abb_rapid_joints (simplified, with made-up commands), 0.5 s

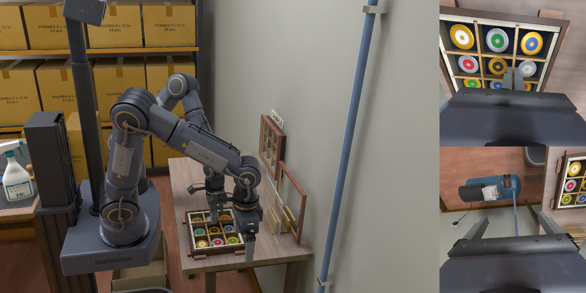R joints -3 13 -25 101 -15 61 -14, 399 -380 202, 0 0 -100, 0 100 0, 110. L joints -35 54 1 104 -27 38 60, 373 -44 35, -2 0 -100, 0 100 0, 4. Torso joints 515. Base. Camera 179 -1153 876, 17 89 -43, 98 -18 1
T_ROB_R: MoveAbsJ [-3.1,12.5,-25.0,101.1,-15.4,61.0,-14.3], v10, fine, tool0;
T_ROB_R: g_MoveTo 110.0;
T_ROB_L: MoveAbsJ [-34.9,54.0,1.1,104.0,-26.8,38.2,59.5], v10, fine, tool0;
T_ROB_L: g_MoveTo 3.6;
Set_torso [514.9];
Set_base [0.0,0.0,0.0];

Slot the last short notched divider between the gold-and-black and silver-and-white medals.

T_ROB_R: MoveAbsJ [-3.1,12.6,-25.0,101.0,-15.4,61.1,-14.3], v10, fine, tool0;
T_ROB_L: MoveAbsJ [-35.4,54.5,0.3,104.3,-27.5,36.8,60.2], v10, fine, tool0;
T_ROB_L: g_MoveTo 0.0;
Set_base [0.1,0.0,0.0];
